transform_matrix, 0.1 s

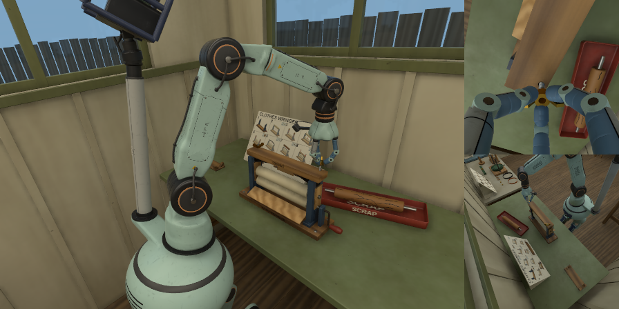R 401 -170 285, 0 0 -100, 100 -10 0, 13, tips 0 -13 146, 12 7 146, -14 8 146. Base. Camera -347 -580 740, 57 68 -45, 74 -67 -8
matrix: 0.099 0.995 -0.002 0.401 0.995 -0.099 0.000 -0.170 0.000 -0.002 -1.000 0.285; gripper: 0.013; thumb: 0.000 -0.013 0.146; index: 0.012 0.007 0.146; middle: -0.014 0.008 0.146
base: 0.000 0.000 0.000

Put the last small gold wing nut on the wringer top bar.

matrix: 0.099 0.995 0.005 0.400 0.995 -0.099 0.011 -0.169 0.011 0.004 -1.000 0.282; gripper: 0.000; thumb: 0.000 -0.003 0.141; index: -0.001 0.000 0.139; middle: -0.001 0.000 0.139
